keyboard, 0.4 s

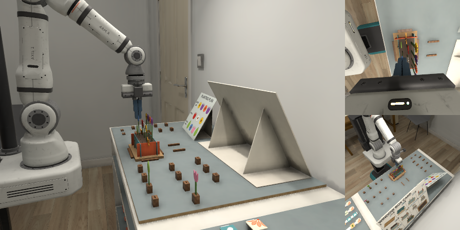R -135 205 958, 1 100 0, 95 -1 30, 1. Camera 359, 0 21 98, 100 1 0

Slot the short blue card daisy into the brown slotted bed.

> a1 f4 s1 x1
